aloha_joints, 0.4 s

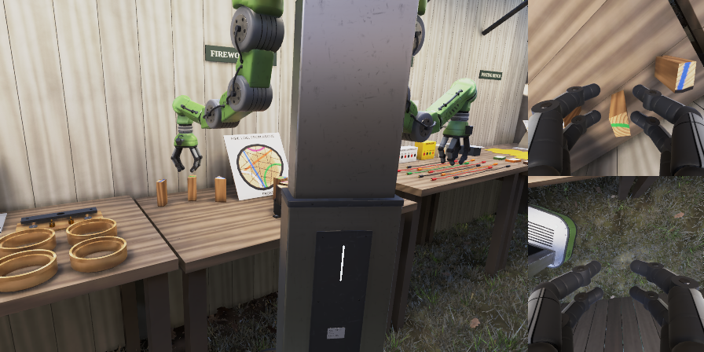R joints 62 -6 53 71 105 165 111, 275 -566 250, 0 0 -100, 36 -93 0, 33, tips 19 -25 147, 18 25 146, -18 25 147, -18 -25 146. L joints 31 11 44 43 138 122 2, 506 452 167, 0 -1 -100, 25 97 -1, 37, tips 19 27 147, 18 -27 147, -18 -27 146, -18 27 147. Torso joints 817. Base. Camera -880 268 484, 96 -10 -25, -10 -100 2
[0.545, 0.187, 0.776, 0.748, 2.417, 2.130, 0.040, 0.30, 0.019, 0.027, 0.147, 0.018, -0.027, 0.147, -0.018, -0.027, 0.146, -0.018, 0.027, 0.147, 1.088, -0.105, 0.932, 1.238, 1.828, 2.881, 1.938, 0.27, 0.019, -0.025, 0.147, 0.018, 0.025, 0.146, -0.018, 0.025, 0.147, -0.018, -0.025, 0.146, 0.817, 0.000, 0.000, 0.000]

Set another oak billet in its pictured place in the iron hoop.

[0.692, 0.572, 0.456, 0.540, 2.535, 1.900, 0.137, 0.30, 0.019, 0.027, 0.147, 0.018, -0.027, 0.147, -0.018, -0.027, 0.146, -0.018, 0.027, 0.147, 1.089, -0.105, 0.931, 1.238, 1.829, 2.880, 1.939, 0.27, 0.019, -0.024, 0.146, 0.018, 0.025, 0.146, -0.018, 0.025, 0.147, -0.018, -0.025, 0.146, 0.817, 0.000, 0.000, 0.000]
